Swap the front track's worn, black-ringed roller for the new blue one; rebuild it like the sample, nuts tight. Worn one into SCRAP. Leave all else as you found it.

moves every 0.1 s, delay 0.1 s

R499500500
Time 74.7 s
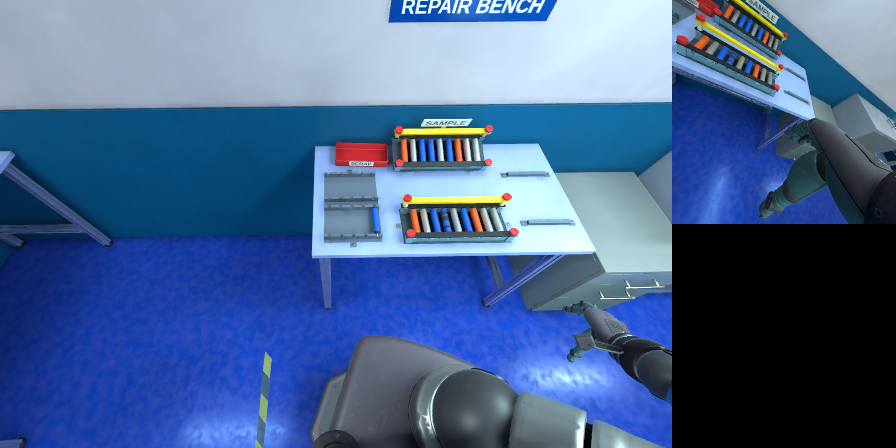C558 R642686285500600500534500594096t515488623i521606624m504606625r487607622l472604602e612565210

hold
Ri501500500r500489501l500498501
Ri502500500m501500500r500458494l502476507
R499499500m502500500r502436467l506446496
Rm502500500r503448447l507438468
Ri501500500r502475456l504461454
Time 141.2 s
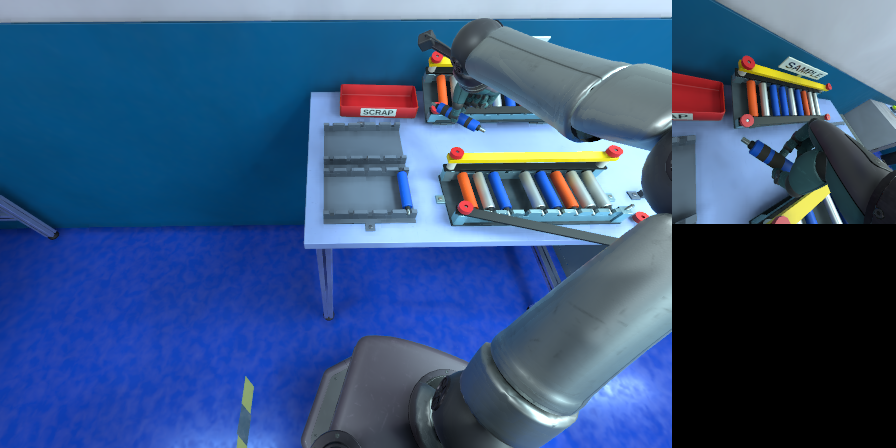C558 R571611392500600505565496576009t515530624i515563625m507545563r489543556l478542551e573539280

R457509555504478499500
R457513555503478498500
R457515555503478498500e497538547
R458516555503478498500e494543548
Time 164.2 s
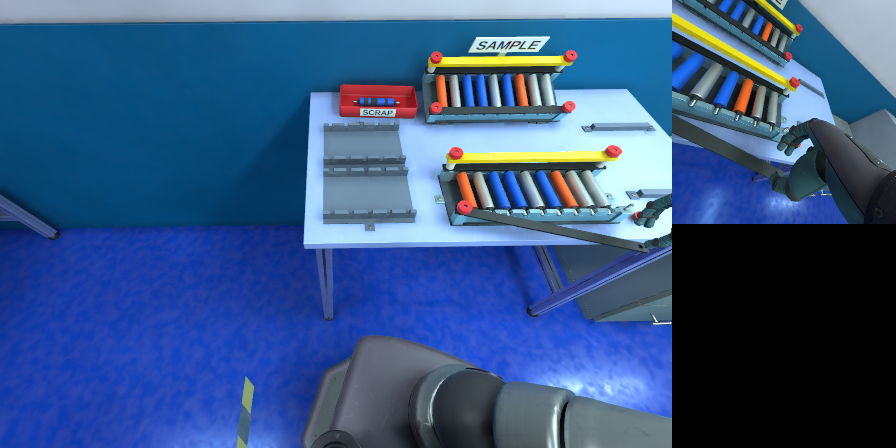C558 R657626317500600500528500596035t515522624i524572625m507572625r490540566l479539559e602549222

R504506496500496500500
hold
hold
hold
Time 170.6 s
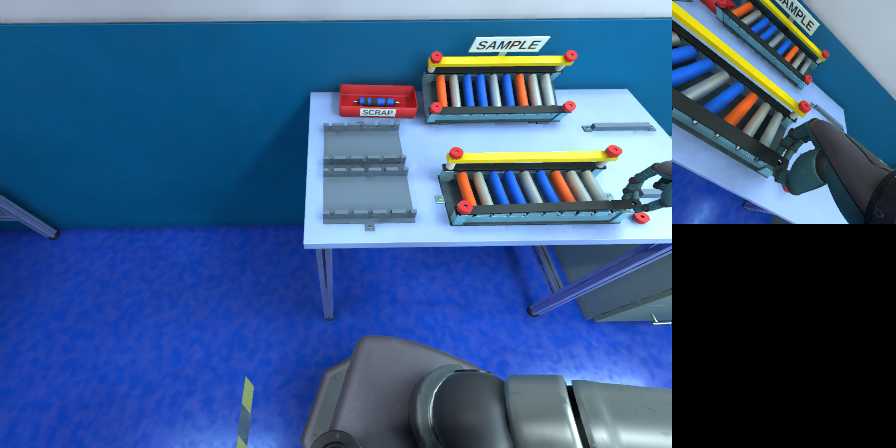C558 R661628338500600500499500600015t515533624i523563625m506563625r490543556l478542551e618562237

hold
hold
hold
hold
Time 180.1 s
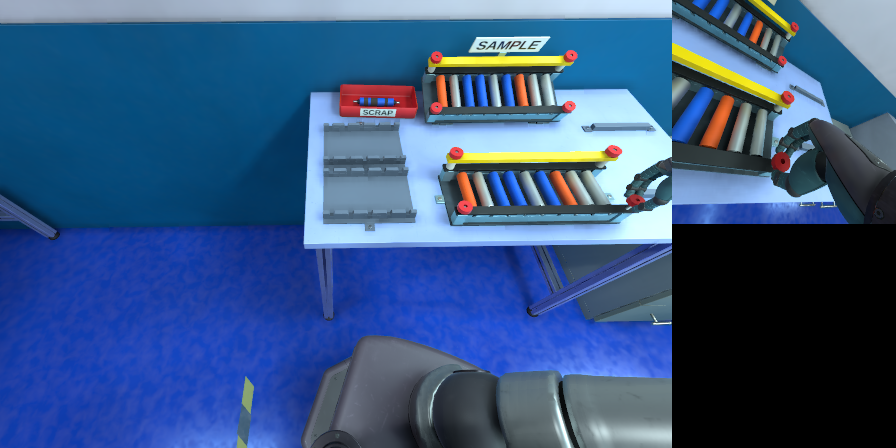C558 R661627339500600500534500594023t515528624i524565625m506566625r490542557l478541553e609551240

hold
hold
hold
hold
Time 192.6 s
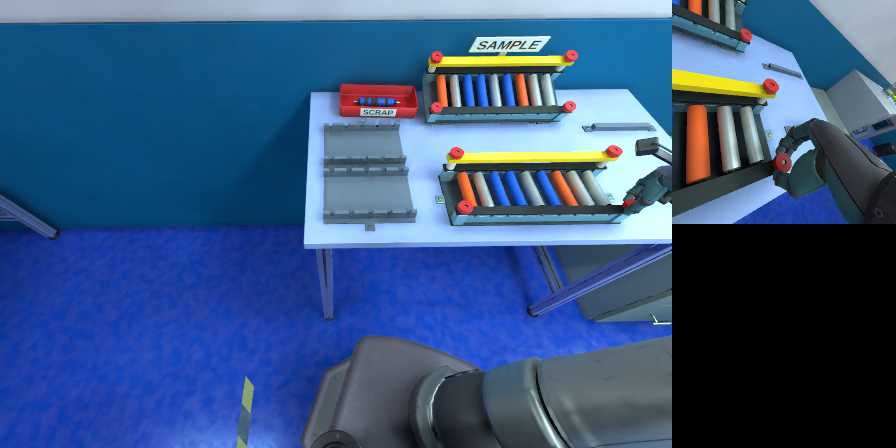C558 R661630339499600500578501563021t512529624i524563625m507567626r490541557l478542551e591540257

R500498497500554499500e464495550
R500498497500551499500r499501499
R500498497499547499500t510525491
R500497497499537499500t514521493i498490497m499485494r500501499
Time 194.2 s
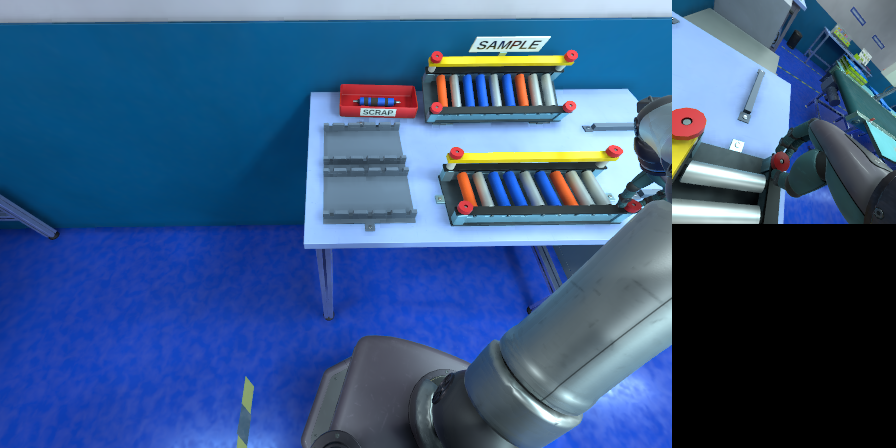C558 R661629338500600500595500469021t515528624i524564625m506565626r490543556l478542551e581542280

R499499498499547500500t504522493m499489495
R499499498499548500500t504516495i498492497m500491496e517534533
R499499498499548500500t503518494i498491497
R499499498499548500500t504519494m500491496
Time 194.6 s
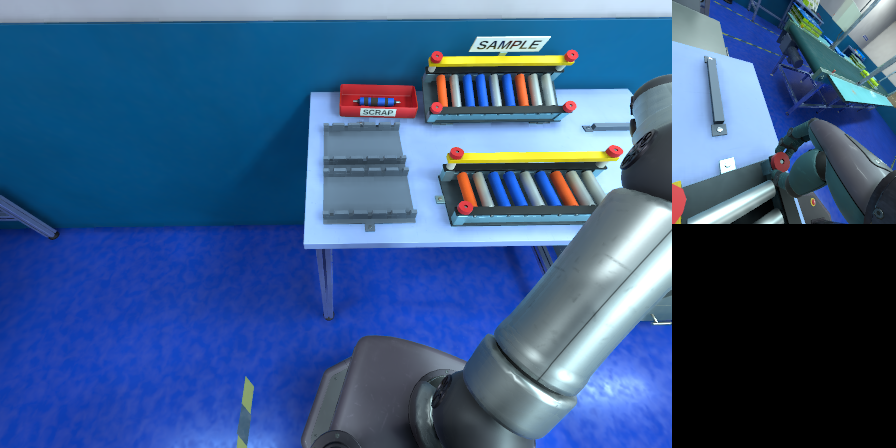C558 R661629338500600500562500422021t514528624i524564625m507565625r490543556l478542551e585554293

R499499498500544500500t505521493i498490497m499490496
R499499498500538500500t507523493i497490497m499489496
R498499498500526501500
Rt509523493
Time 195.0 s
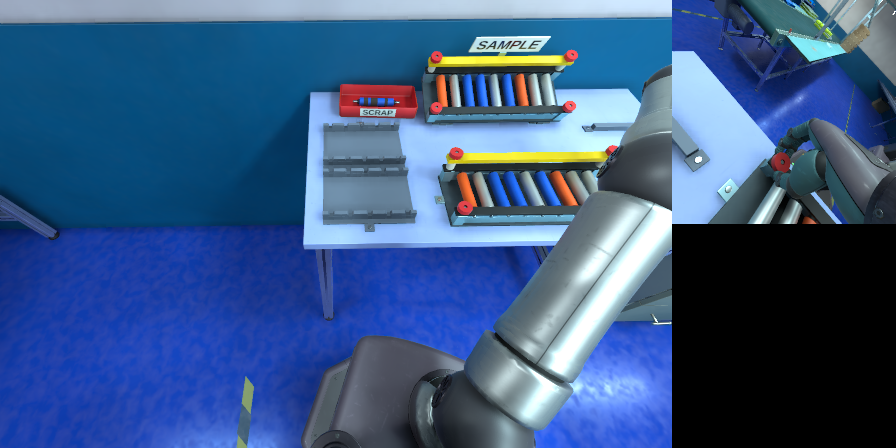C558 R661630338501600500527500404020t511529624i525563625m506565625r490543556l478542551e590563299

Rt510522493
Rt511520494i497491497m499490496
hold
Rt511519494i497492497m500491496
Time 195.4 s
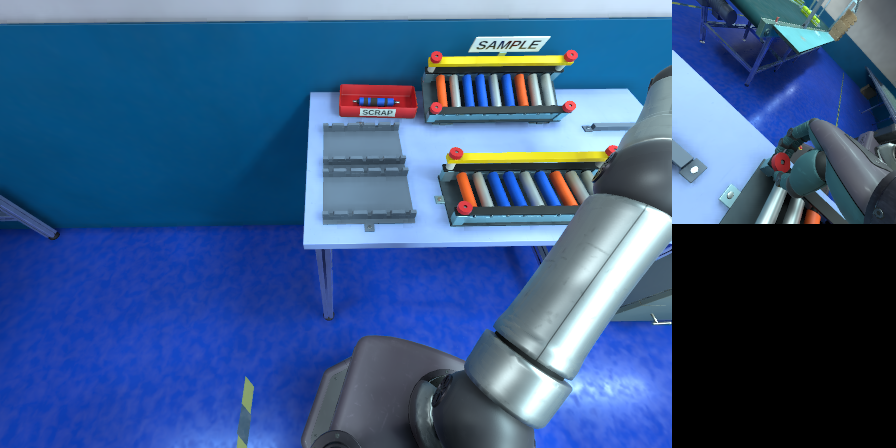C558 R661630338500600500519500402020t511529624i525563625m506565625r490543556l478542551e593567300

R498499498500491500500t511518495m500492497
R498499498500474500500t512518495
R498498498500468500500t512519495
R498498498500474500500t510520494i497491497
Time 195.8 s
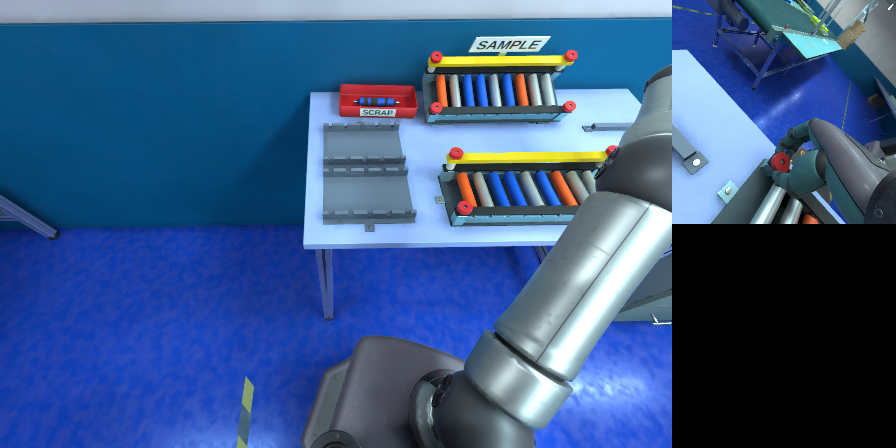C558 R661630338500600500532500405021t514528624i524564625m506564625r490543556l478542551e591564299

R499499498t507522493i497489497m500492497
hold
Rt504522493
Rt503521493i498488496
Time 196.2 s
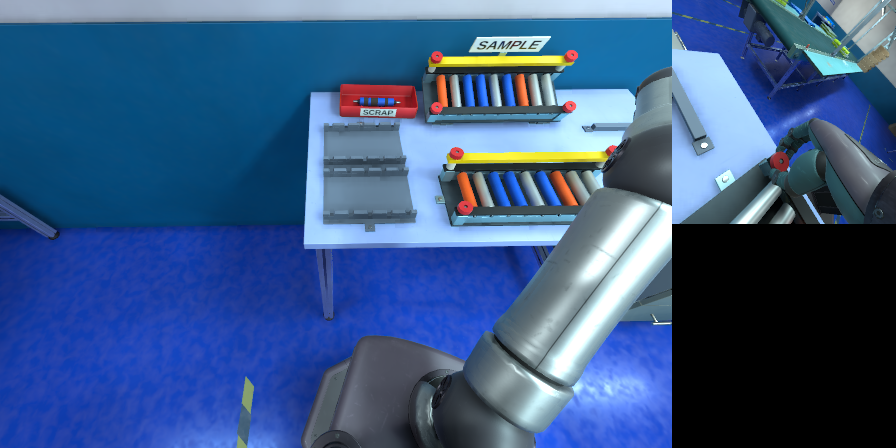C558 R661629338500600500548500412021t518528624i524565625m505563625r490543556l478542551e587558296

Rt502516495i499491497m500494497
Rt501505499i499497499m500498499
Rt500499500i500501500m500501500
Rt500497500i499504500m500503500
R500499499t501496500i500505500m500505500
Rt499491500i500511500m500511500r500498503l501498502
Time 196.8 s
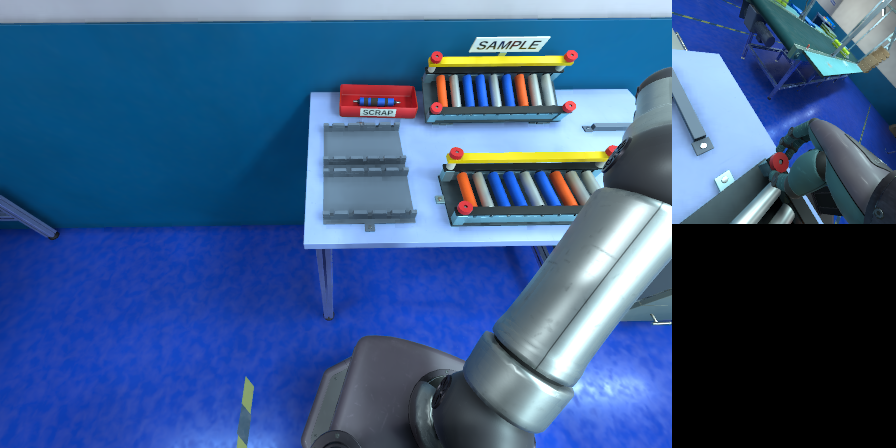C558 R661629338500600500548500412028t517524625i524568625m505566625r490543556l478542551e587558296

Ri500508500m501509500r500499503l500499503
Rt498496500i500504500r500498506l501498505
Rl500499503
Rl501498503
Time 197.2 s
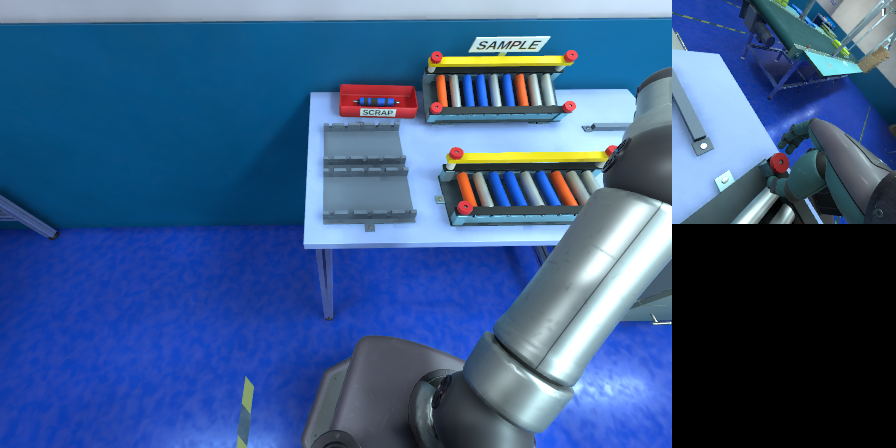C558 R661629338500600500548500412043t516518625i524575625m506575625r490541561l478540555e587558296

Rt499501500r500500502l501499503
R499498499500497500500r500500502
R500496499500494500500r500500502
R500493499500488500500r500500502l500500501
R500491499500484500500e494486487
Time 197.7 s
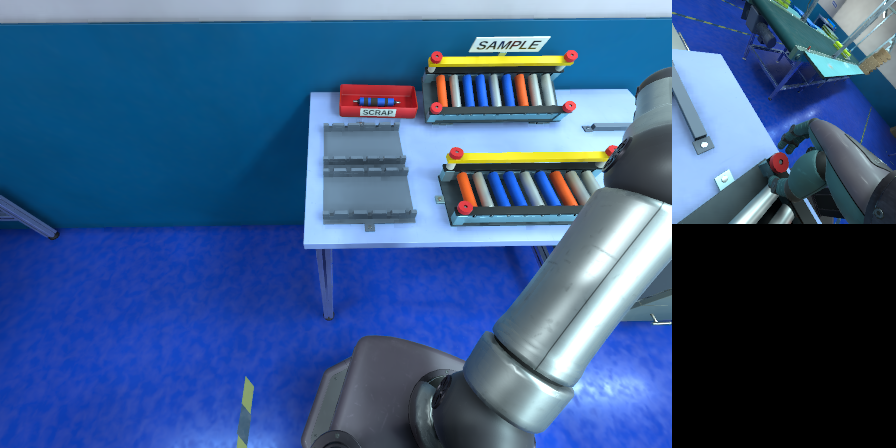C558 R661629338500600500550500414041t515519625i524575625m506575625r490541564l479539558e587557296

R499489499500479500500e492482484
R499488499500477500500r500500501e491480482
R499487501500476500500e490480482
R499487503500476500500e491482483
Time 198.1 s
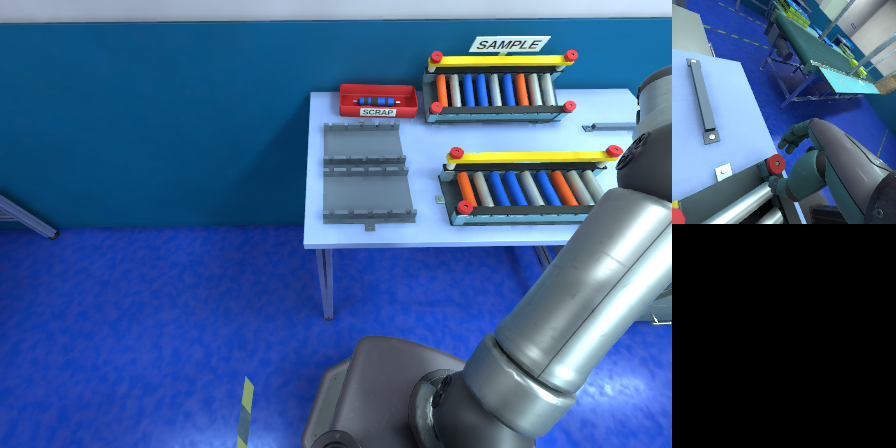C558 R661626338500600500569500428041t515519625i524575625m506575625r490541566l479539559e584550290

R499488508500476500500e493486485
R499488512500475500500
R500488516500475499500
R500489519500475499500
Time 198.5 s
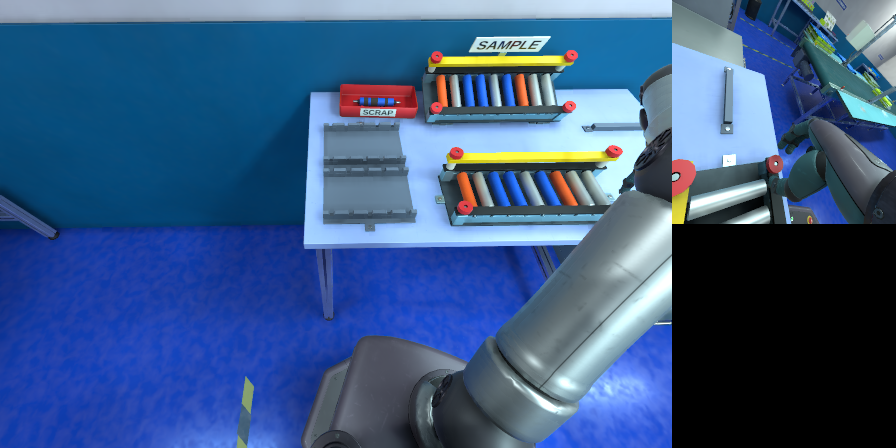C558 R661622340500600500584500446041t515519625i524575625m506575625r490541566l479539559e582547287

R499489521501476499500
R499489522501476500500
R499489522501476500500
R499488522500475500500
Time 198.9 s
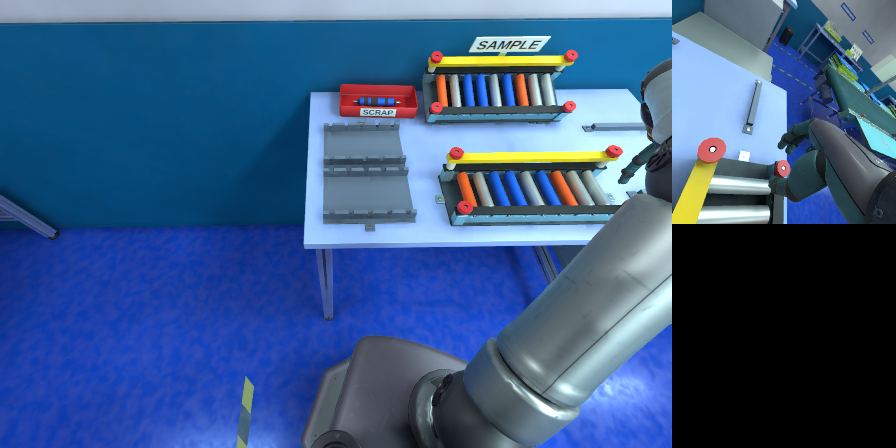C558 R661619347500600500595500470041t515519625i524575625m506575625r490541566l479539559e581545284

R499489521500475500500
R499489521500475500500
R499490522500476500500
R500490522501476500500
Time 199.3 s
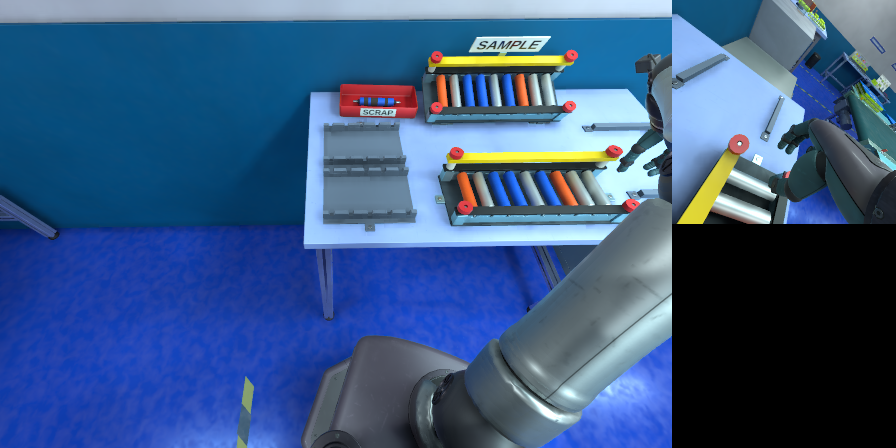C558 R661615355500600499600500501041t515519625i524575625m506575625r490541566l479539559e583544281

R500493523501476500500
R500495523501475500500
R500499522500475499500
R499500522501475499500
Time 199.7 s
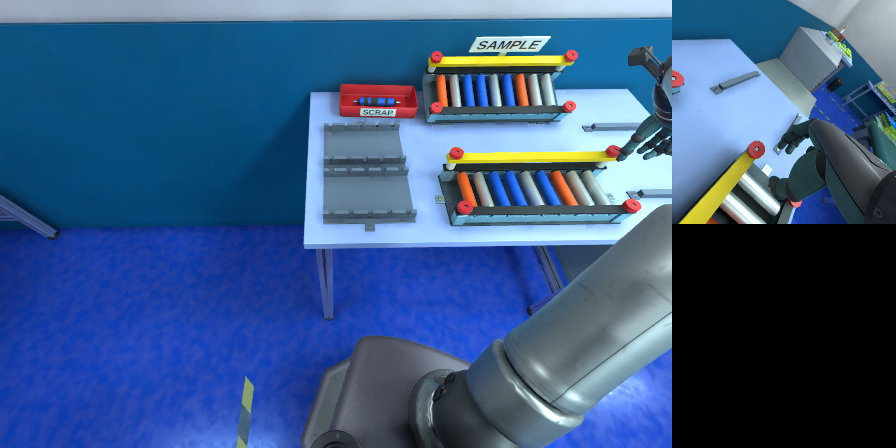C558 R661614362500600499596500527041t515519625i524575625m506575625r490541566l479539559e586545280

R499501520501476500500
R499503517501476500500
R499505512500476500500e522509489
R500506506500476500500e523508486
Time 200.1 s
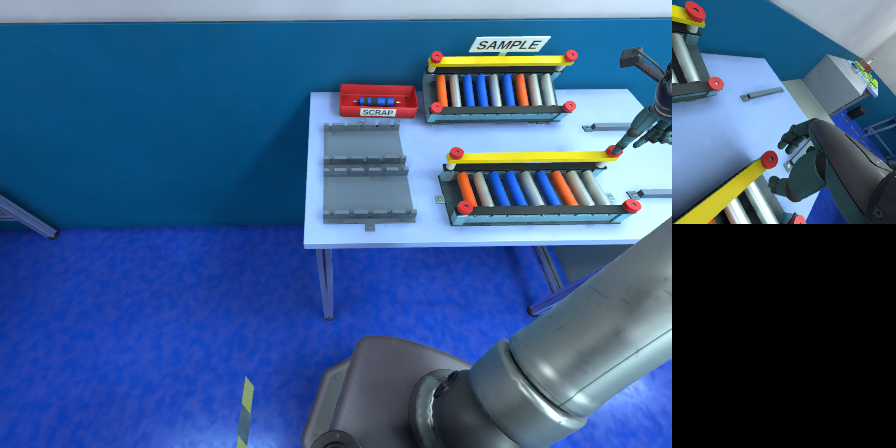C558 R660614368500600500587500549041t515519625i524575625m506575625r490541566l479539559e590547279

R500506502500475500500
R500507500501475500500
R500507499501475500500
R499507499501476500500
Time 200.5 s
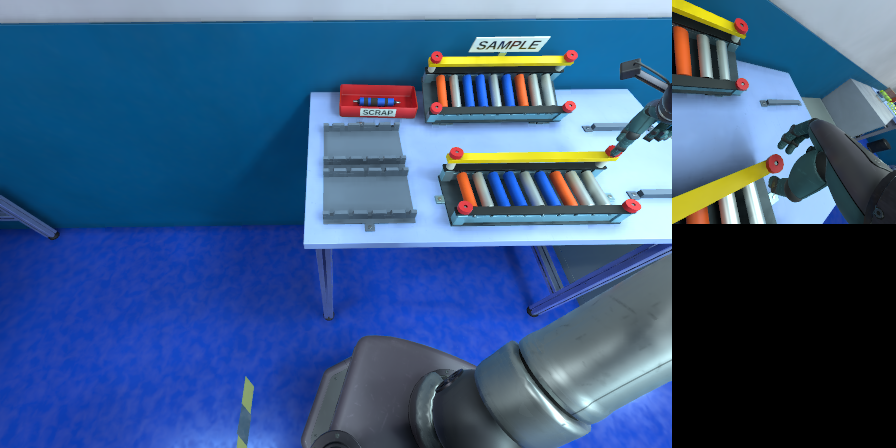C558 R660617370500600499568500573041t515519625i524575625m506575625r490541566l479539559e599550273

R500507499500476500500
R500506499500476500500
R500506499500478500500
R500505499501481500500
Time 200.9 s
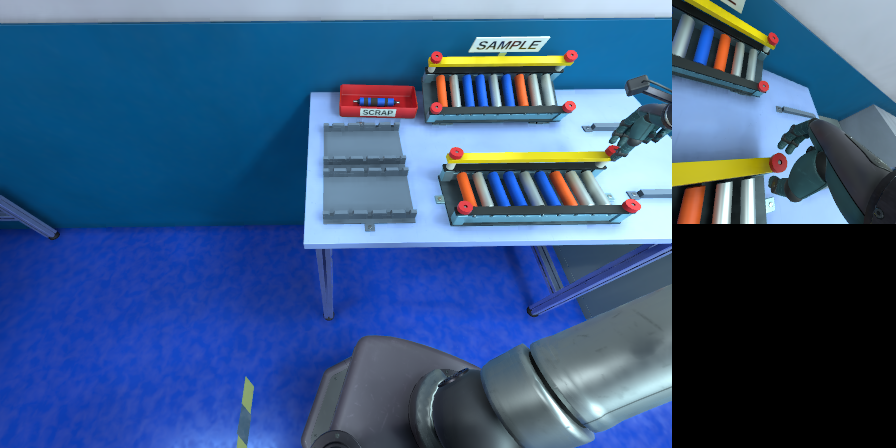C558 R660619370500600499549500587041t515519625i524575625m506575625r490541566l479539559e604553270

R499503499501487500500
hold
hold
R499499499500499500500
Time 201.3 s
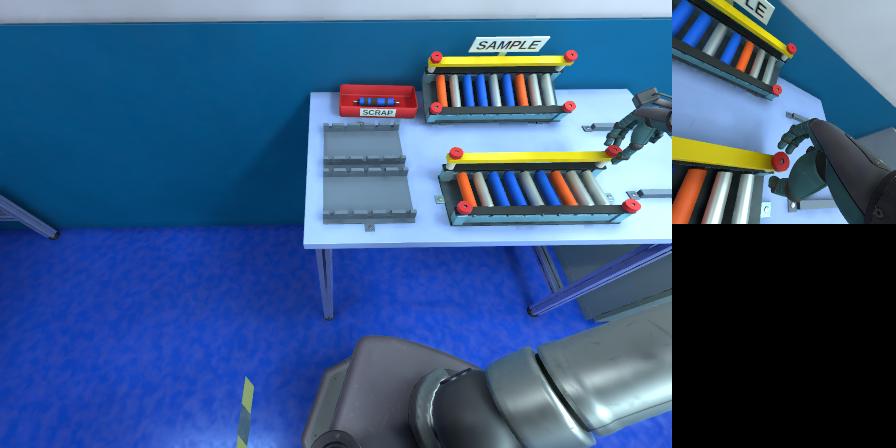C558 R660621370500600500534500594041t515519625i524575625m506575625r490541566l479539559e609557267

hold
hold
Rt500512500i500488500m500489501
hold
Rt500505500i500495500m500495500
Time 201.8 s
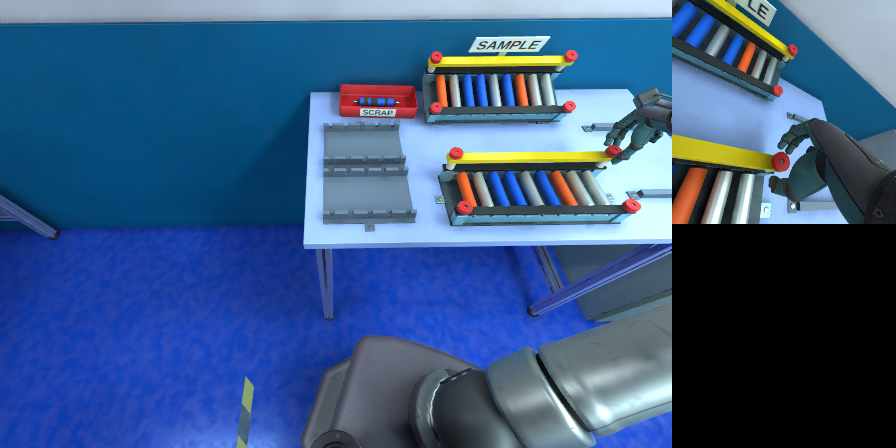C558 R660621370500600500533500594038t515521625i524573626m506573625r490541566l479539559e609557267

Rt501512496i499495498m500495497r500500499l500501499
Rt502524491i498489496m499489495r500500497l501501498
Rt504535484i497482493m499483492l501501497
R500499499500503500500t505541479i497478492m499479490r500500497
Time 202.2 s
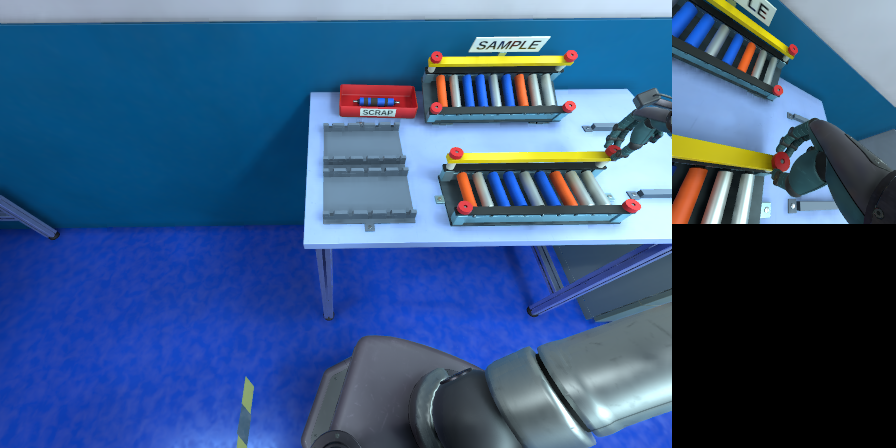C558 R660621370500600500533500594022t515530624i524566625m506567625r490541565l479539558e609557267

R500499500500508500500t506541478i497478491m500479490r500500497l500500498
R500499500500518500500t505541478i497477491m500478490l500500498
R499499500500530500500t505539480i496478492m500480491r500500497l500500498
R499499500500541500500t504536482i496481493m499482492l501501498
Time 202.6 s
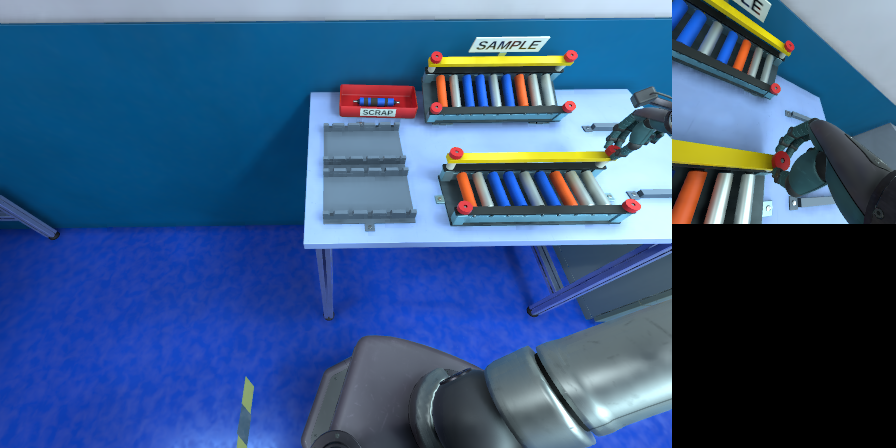C558 R660621370500600500540500592019t515531623i525565625m506566624r490541561l479540555e608556268

R500499500500548500500t505531486i496485495m499485494r500501497l500501498e456481534
R500499499500552500500t505526490i496487496m499487495l500501498
R501499499500553499500t505524491i496488496m500488496r500501497l500501498
R501499499500554499500t504522492i497489497m500489496
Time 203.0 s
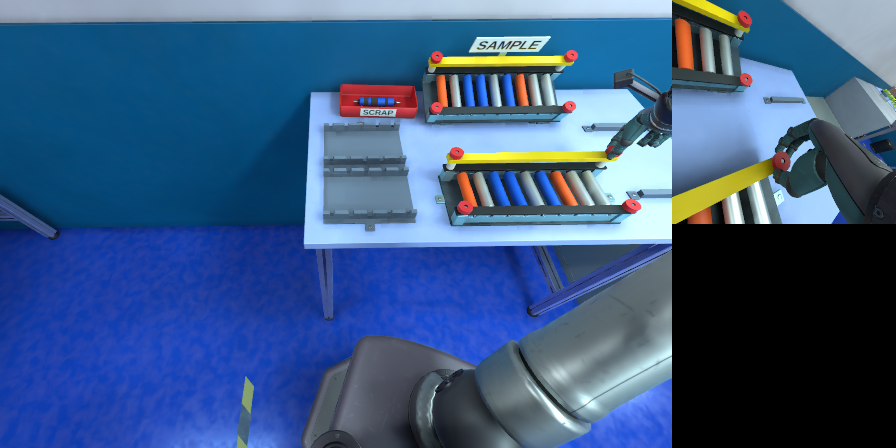C558 R660621370499600500577501564020t514531624i525565625m506566625r490541558l479541553e595549277

R501499498500554499500t504520493i498489497m500490497r500501498l500501499
R501499498500554499500i498490497
R501499498499554499500i497489497r499501499e494535546
R501499498499552500500t504522492m499489496
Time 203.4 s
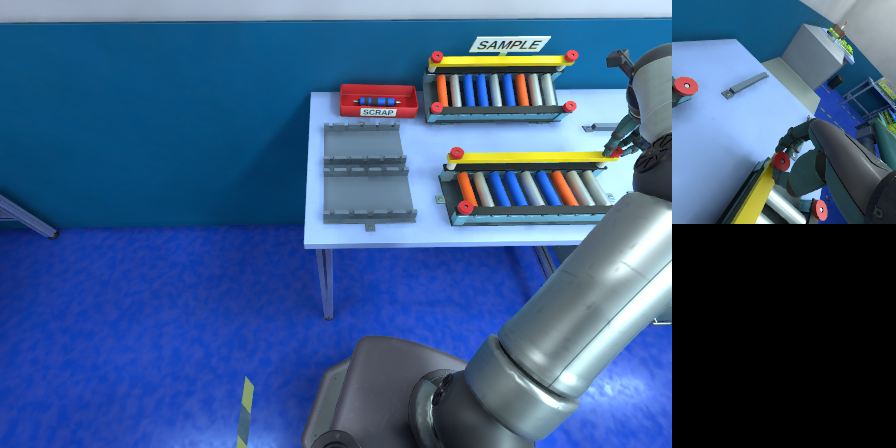C558 R661620370499600500599501511021t514530624i525565625m506566625r490542556l478542551e586552291

R501500497499547500500t505523492
R501500496500537500500
Rt509524492m500491496
R500500497500511500500t511523493m500492497
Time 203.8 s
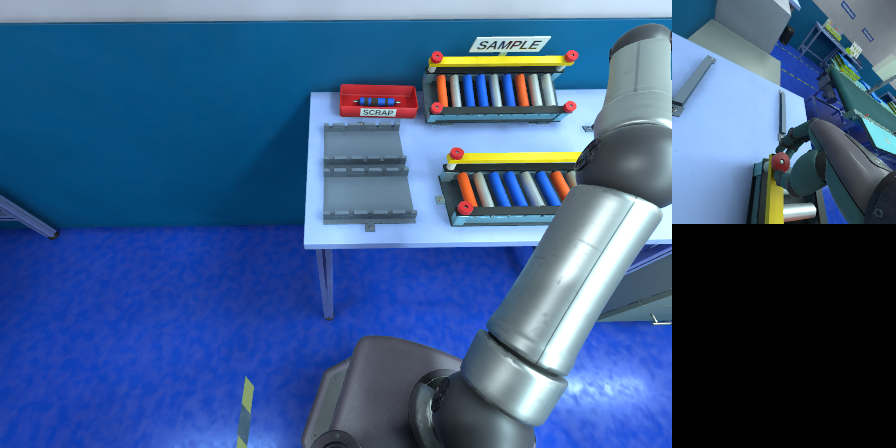C559 R661621370500600500590500457019t510530623i524564625m506565625r489543556l478542551e587567305

hold
Rt512522493m500493497
Rt512521493i498490497
R501500498t509515496i498493498m500495498
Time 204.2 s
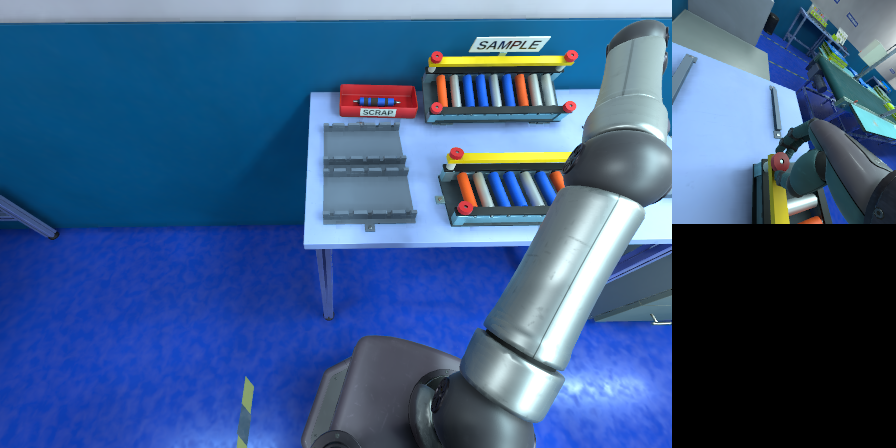C558 R660621370501600500588499452020t511530624i524564625m506565625r489543556l478542551e587568306

Rt503505499i499498499m500498499
Rt500499500i500501500m500501500
Rt500497500i500503500m500503500
Rt500496500i500505500m500505500
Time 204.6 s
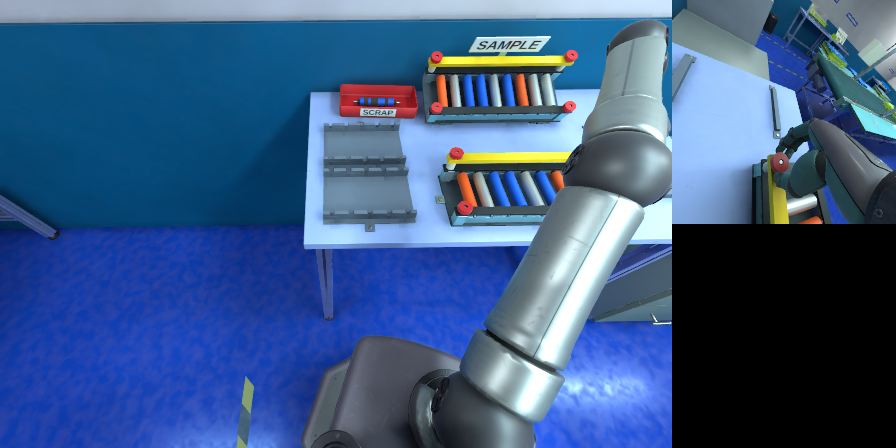C558 R661621370501600500587499451023t510527624i524565625m506565624r489543556l478542551e587569306

Rt503490500i500510500m500509501r500500503l501498503
Rt505490500i500508500r500499504l500499502
Rt504494500r501498507l501498505
Rt503499500r500499504l500499503
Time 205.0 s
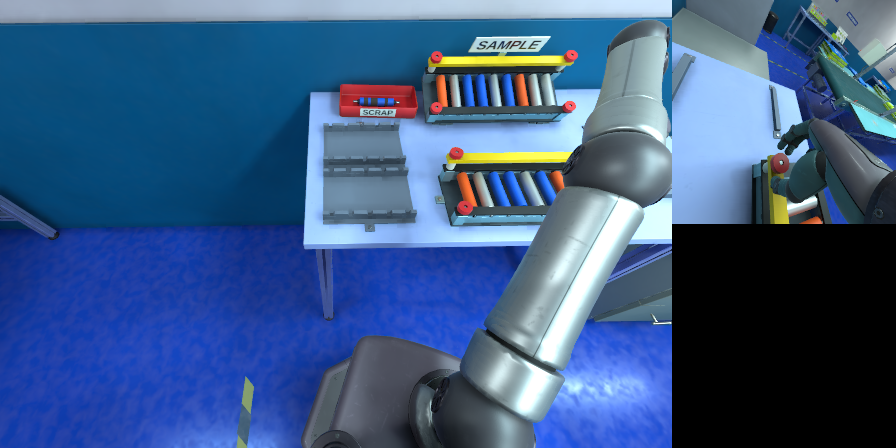C558 R661621370500600500587500451041t513518624i524575625m506574625r490542559l478541553e587569306

Rr500500504
Rr500500502l500500502
R499496499500497500500r500500502
R499492499500494500500r500500502
R496486498500489500500r500500502l501500502
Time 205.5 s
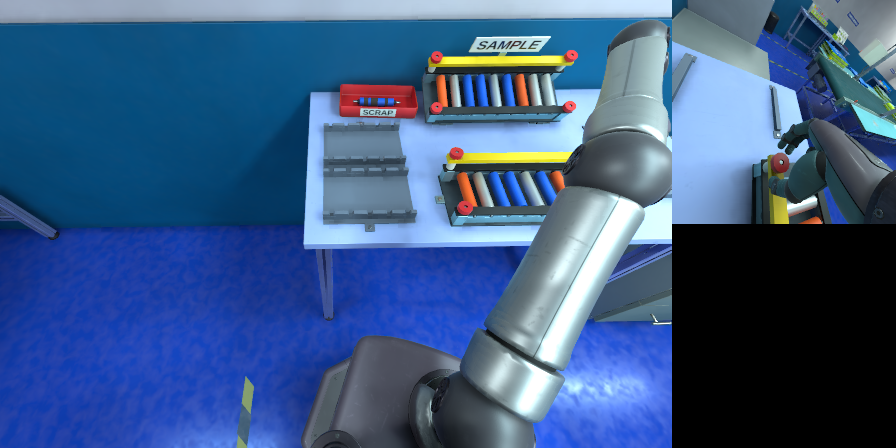C558 R661620370500600500588500452042t515518624i524575625m506575625r490541564l478540557e587569306

R492483499500484500500
R481483499500480500500r500499501
R468486499500477500500l500500501
R455491498500476500500
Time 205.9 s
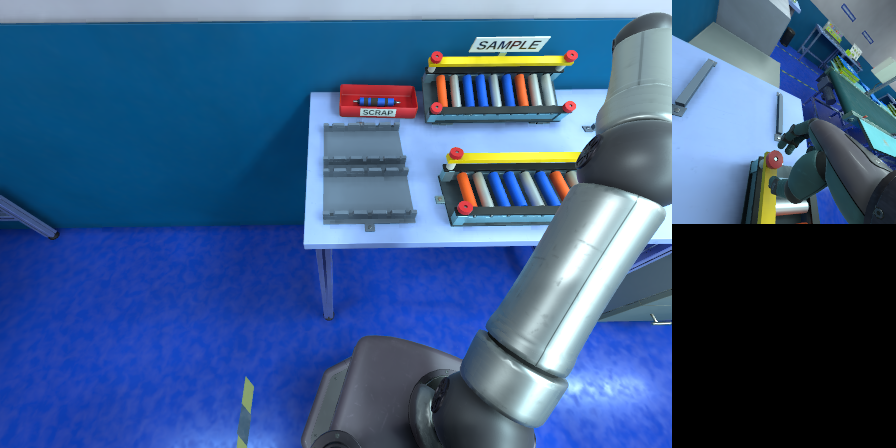C558 R656615370500600500596500471042t515518624i524575625m506575625r490540566l479539559e582558299

R446495498500475500500
R442497498500475500500
R440498498500476500500
R440498498500476501500
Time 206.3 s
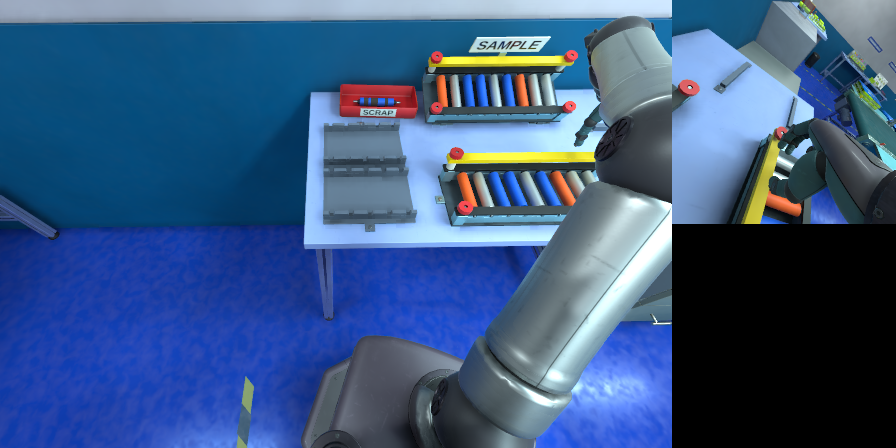C558 R639614370500600500600500498042t515518624i524575625m506575625r490540566l478539559e573545289

R440498497500476501500e480475468
R440498497500475500500e482478468
R440498497500476500500
R440498498500476500500
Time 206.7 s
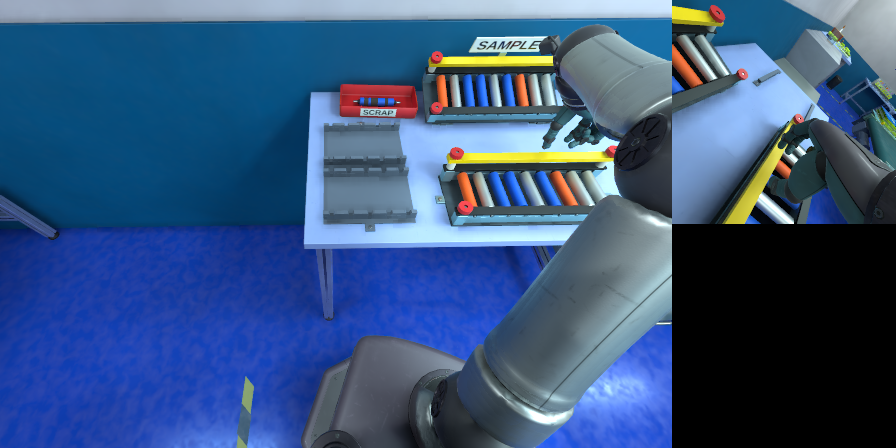C558 R622614369500600500598500522042t515518624i524575625m506575625r490540566l478539559e568538281

R440498498500476501500
R440499498500475501500
R440499498500475501500
R441498498500476500500
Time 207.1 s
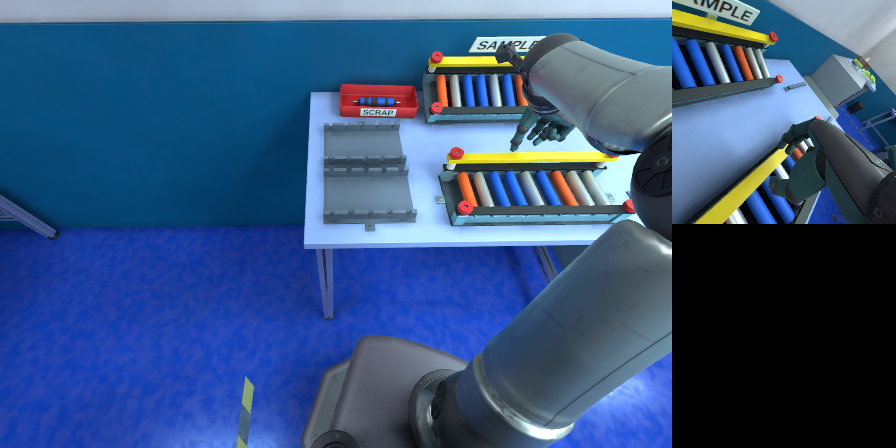C558 R601613369500600499587500550042t515518624i524575625m506575625r490540566l478539559e561532271

R441498498500476500500
R441499497500476500500
R442501497500476501500
R449504498501476501500
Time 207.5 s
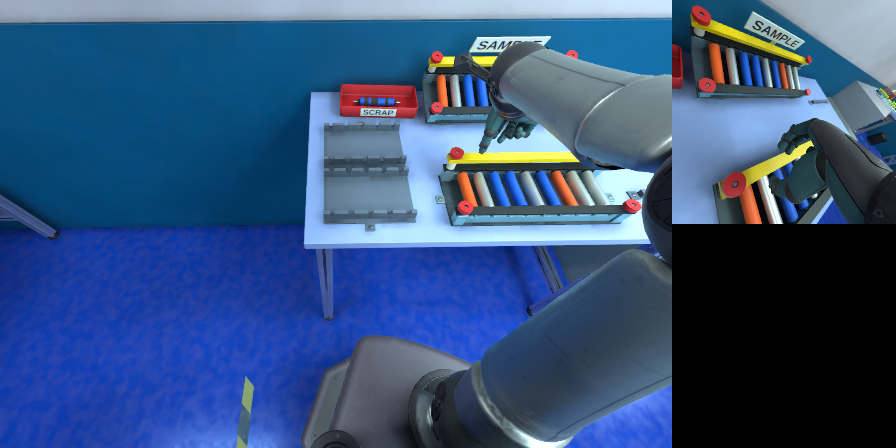C558 R582613369500600499570500571042t515518624i524575625m506575625r490540566l478539559e557530265

R459508498501475500500
R473512499501475500500
R485515498500476500500
R494515498500478501500
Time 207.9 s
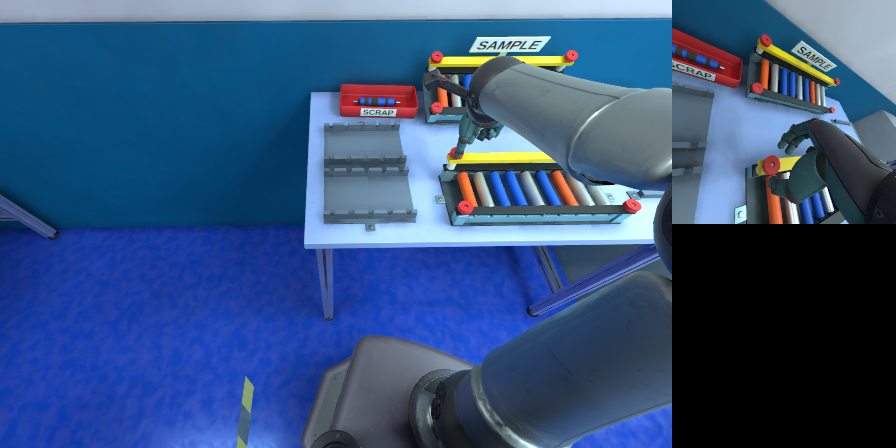C558 R572616369501600500552500586042t515518624i524575625m506575625r490540566l478539559e557529262

R498513499500481501500
R500509499
R501504499501493500500
hold
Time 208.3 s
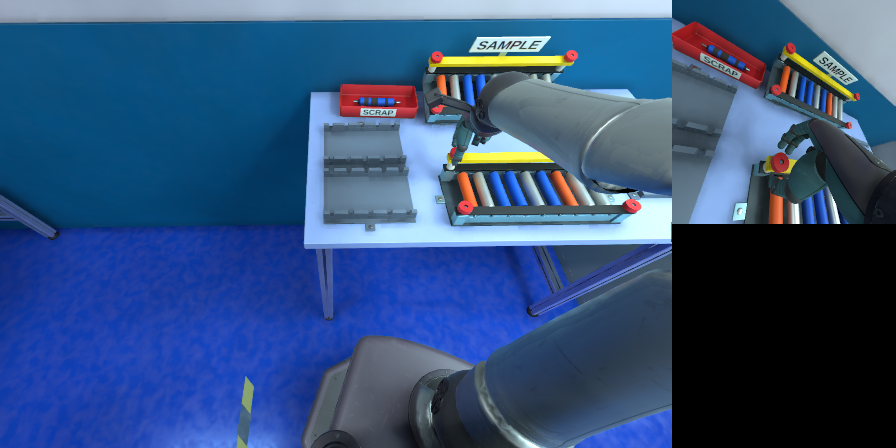C558 R571620369500600500534500594042t515518624i524575625m506575625r490540566l478539559e559530262

hold
R500500499500500500500
R500500499
Rt500512500i500489500m500489500
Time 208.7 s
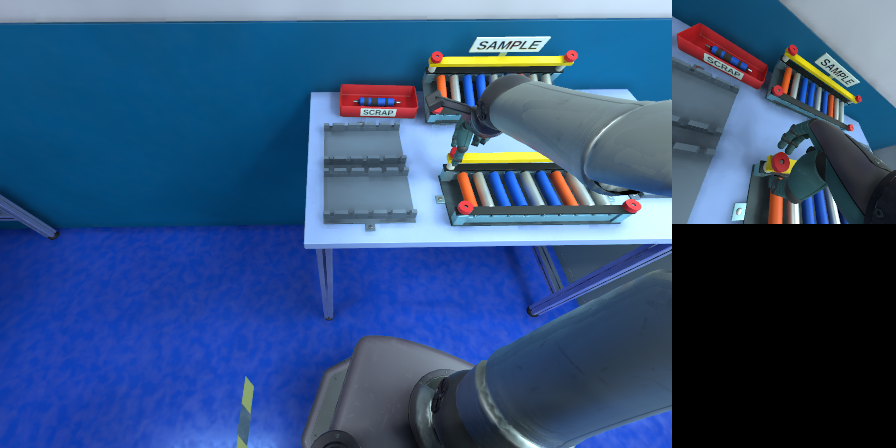C558 R571620369500600500533500595042t515518624i524575625m506575625r490540566l478539559e560530262

hold
Rt500508500i500492500m500496500
Rt501510498i499496499m500495498r500500499l500500499
Rt503527489i498488495m499486493r500500497l500500498
Rt504532486i497485494m499483492l501500497
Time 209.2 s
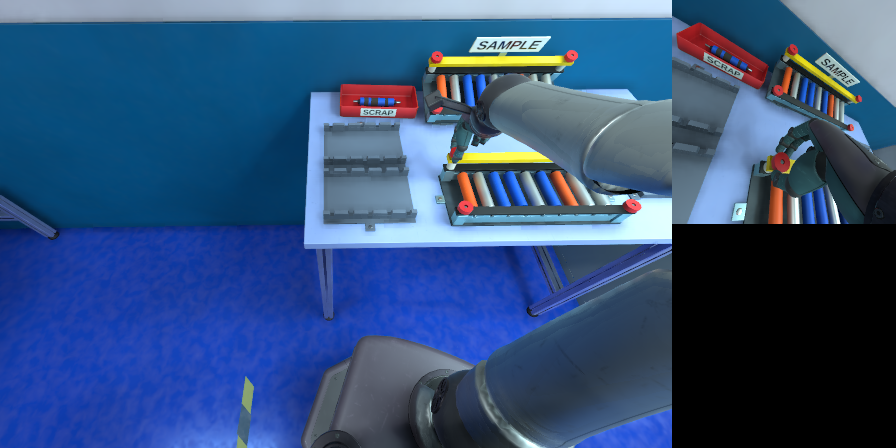C558 R571621369500600500533500594023t515529624i524566625m507567625r490540566l478539559e560530262

R500499499500503500500t503529488i498487495r500500497
R501498499500509500500t503531487i498484495m499481493r500500497l501501498
R500499499500518500500r500500497l501501498
R500499499500530500500t502529488i498485495m500483493r500500497l500500498
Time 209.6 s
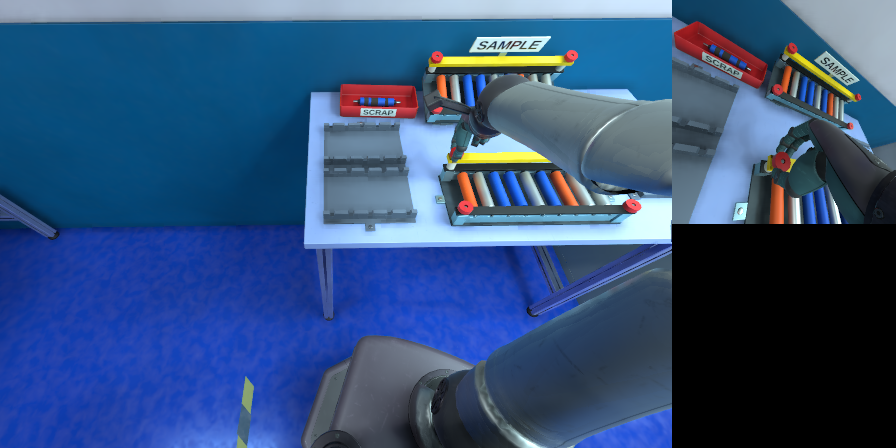C558 R570621369500600500536500593020t516530623i524565624m506566625r490540562l479540556e559530262

R500499499500541500500t502527489i497487496m501485494r500500497l500500498
R501499499500548500500t502525490l500500498e488506524
R501499499500552500500t503527490r500501497l500501498
R501499499500553499500t503528489i498486496m499483493l500501498
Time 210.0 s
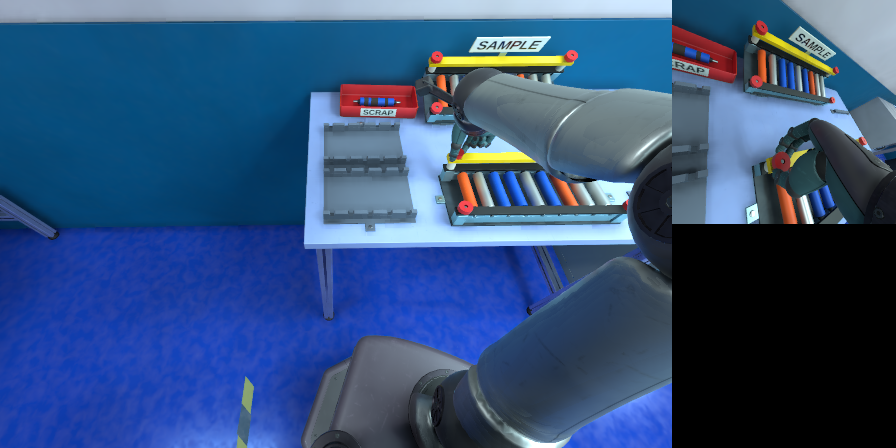C558 R570621369499600499567501574020t515530623i524565625m506566625r490540559l479540554e555530266

R501499499500554499500
R501500498500554499500t503526490i498487496m499485494r500501499l500501499
R501500498500554500500t504524491i497489496m500486494l500501499
R501500498499554500500t505522492i497490497m500487495r500501499
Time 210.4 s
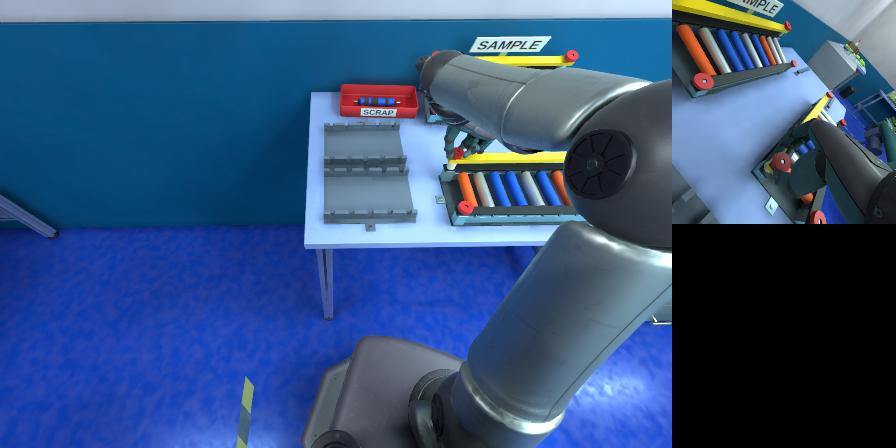C558 R571621369500600500597500524020t513530624i525564625m505566625r490541557l478541552e552534278

R501500498499551500500t505520493i497491497m500488495r499501499
R501500497499547500500r499502499
R500500497499536500500i498492497
R500500497499522500500t507521493i498491497
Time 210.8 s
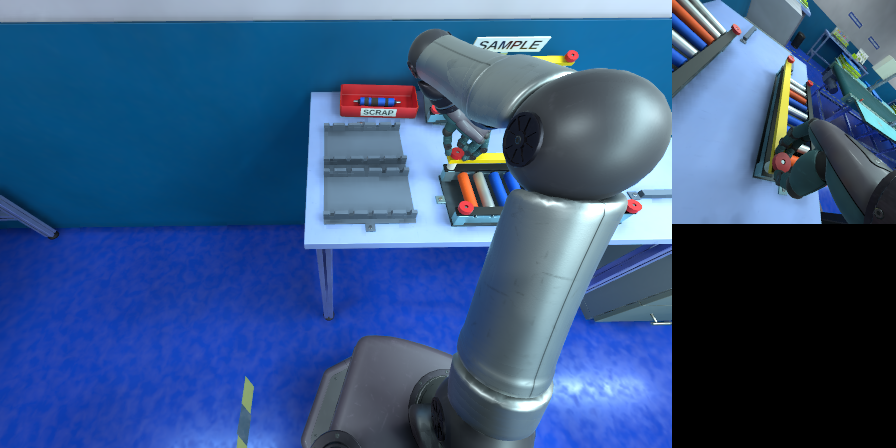C559 R571621369500600500593500464020t511529623i524564625m506565625r490543556l478542551e549543293

Rt509522493i498490497
Rt510523492i498489497
hold
hold
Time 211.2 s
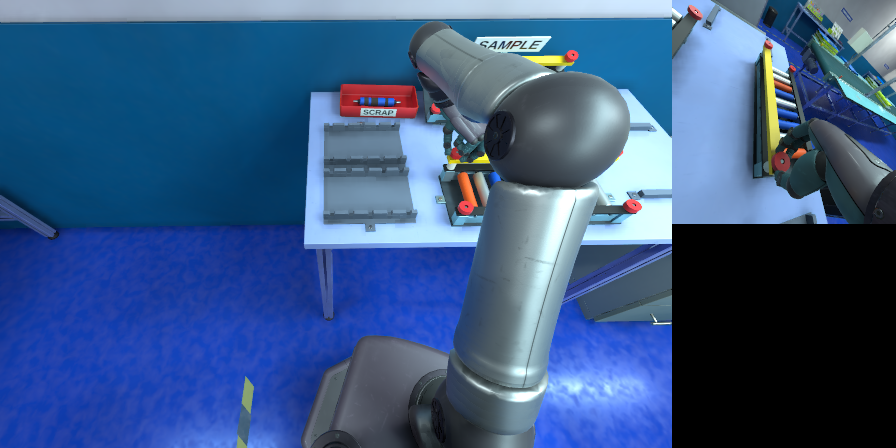C558 R571621369500600499588499452019t510530623i525564625m506564625r490543556l478542551e548544295

Rt505512497i498494498m500494498
Rt499500500i499500500m500499500
Rt500498500i500502500m500502500
Rt500496500i500504500m500504500
Rt502490500i500510500m500510500r500499502l500499501
Rt504490500i500512500r501496503l501498505
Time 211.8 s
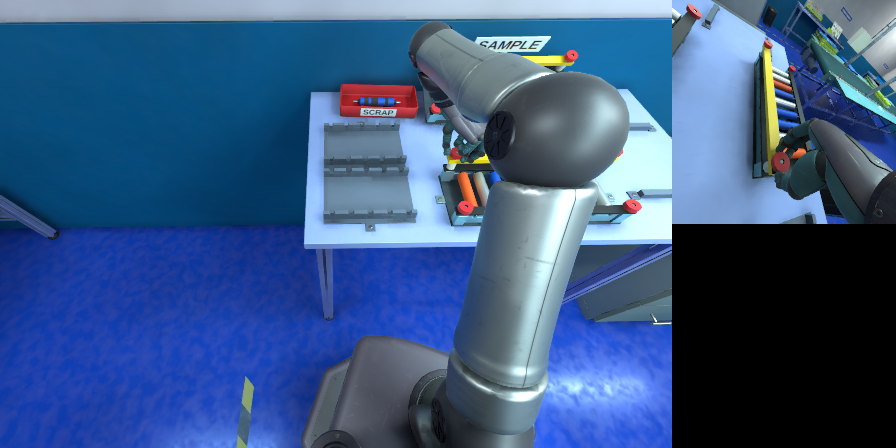C558 R571621369500600499587499451026t510526623i524567625m506567625r490543556l478542551e549544295

Rt504493501i499511500r500499505l500498503
Rt503498501i499508500r500499503l501498505
R501498499500499500500t502500501r500501505l500500503
R501496499500497500500r500499505
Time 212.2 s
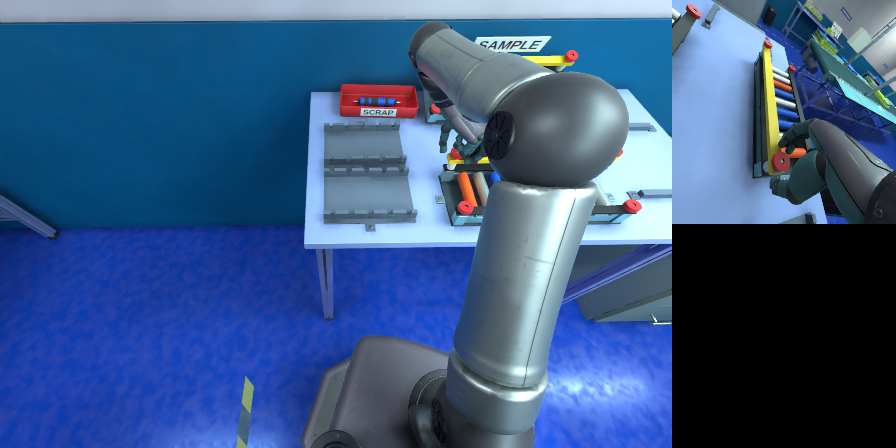C558 R571621369500600499587499451044t514518624i524579625m506575625r490541560l478540555e549544295

R501493499500492500500i500499501l500500502
R500490498501486501500i500495501r500500502e504491487
R500487498501481501500r500500501e505487482
R501486497501478501500i500496500r500500501l501500501
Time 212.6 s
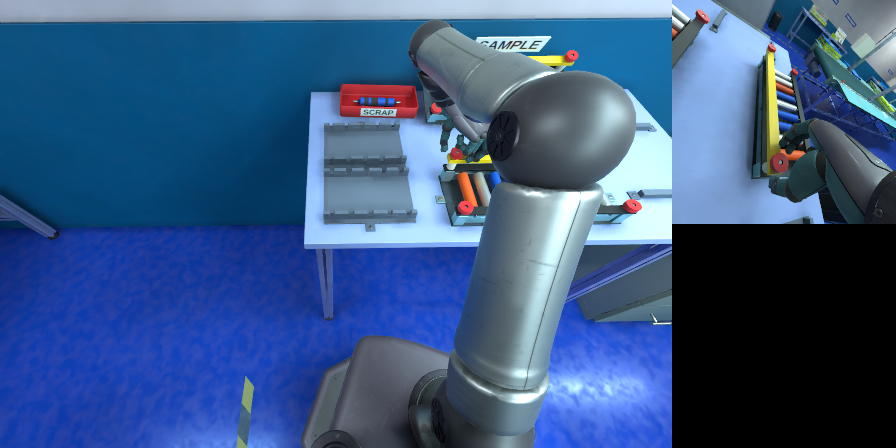C558 R571619369500600499591499457044t515518625i523579626m506575625r490540565l478540558e549543293

R503486494500476500500
R504488488500476500500
R506491482500475500500
R508494476501476500500
